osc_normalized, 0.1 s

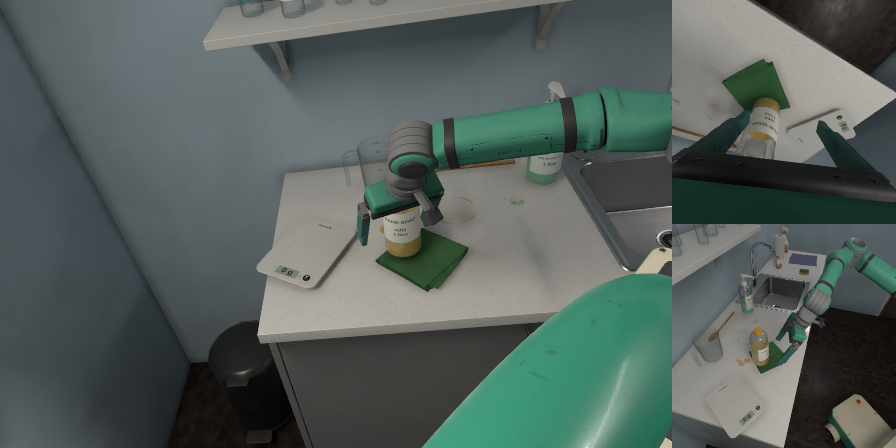R 317 586 165, 19 38 -90, -89 45 0, 125. Camera -248 38 825, 48 62 -62, 71 -69 -14

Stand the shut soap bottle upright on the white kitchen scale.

[0.073, -0.020, 0.004, -0.003, -0.001, -0.014, -0.95]
